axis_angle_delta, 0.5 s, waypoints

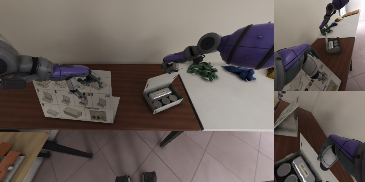R 544 -200 1001, 0 12 -99, 70 71 8, 0, tips 21 44 80, 17 48 124, 6 43 75, -10 40 67. L 401 147 1056, -5 -20 -98, -70 71 -11, 38, tips 15 -10 124, 15 -83 125, 6 -43 74, -10 -40 66. Base. Head -5 50. Camera 155 -7 1331, 64 -6 -77, -9 -100 0

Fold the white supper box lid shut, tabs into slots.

right position: -6.5 -2.2 -4.4; rotation: 0.68 -0.56 0.48 6.7; thumb: 0.0 0.0 0.1; index: 0.0 0.0 0.0; middle: 0.0 0.0 0.0; ring: 0.0 0.0 0.0
left position: 0.0 0.0 0.0; thumb: 0.0 0.0 0.0; index: 0.0 0.0 0.0; middle: 0.0 0.0 0.0; ring: 0.0 0.0 -0.1
